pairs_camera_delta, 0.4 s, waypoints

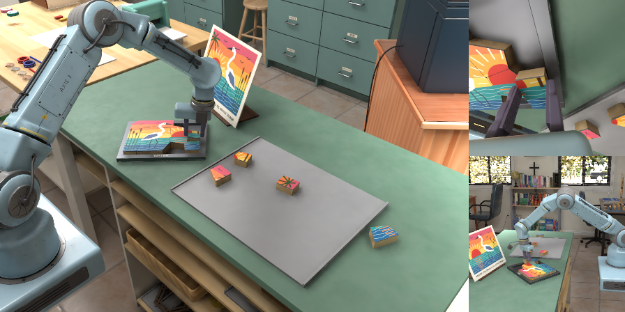R -102 -71 1300, -11 80 59, 99 7 9, 36. Base. Camera 754, -1 -81 -59

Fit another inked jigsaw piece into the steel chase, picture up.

position x=+1 y=+8 z=+5 grip=-10 | base forward=+0 left=+0 turn_left=+0.0
